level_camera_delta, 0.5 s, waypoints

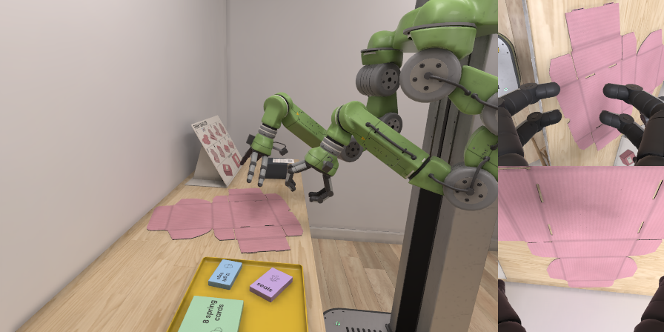R 2 295 952, -37 93 -4, 13 0 -99, 126, tips 18 -101 127, 18 102 129, -18 102 129, -18 -102 129. L 153 301 798, -46 89 6, -88 -47 11, 46, tips 18 31 131, 18 -31 131, -18 -31 131, -18 31 131. Base. Camera 418, 0 26 96, 100 -1 0

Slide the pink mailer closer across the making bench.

R500500502500500500500t500500500i500500500m500500500r500500500 L500500502500500500501t500500501i500501500m500501500r500499500 B503514504
